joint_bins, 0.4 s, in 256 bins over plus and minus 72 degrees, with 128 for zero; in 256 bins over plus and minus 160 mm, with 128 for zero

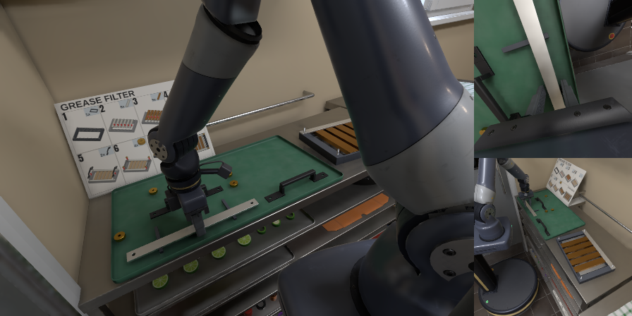R joints -51 39 100 0 41 125, 313 314 24, 0 0 -100, -96 -29 0, 33. Torso joints 532. Base. Camera -65 244 417, 85 -9 -52, -17 -98 -10

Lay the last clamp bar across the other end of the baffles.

128 128 128 128 128 128 28 128 128 128 128
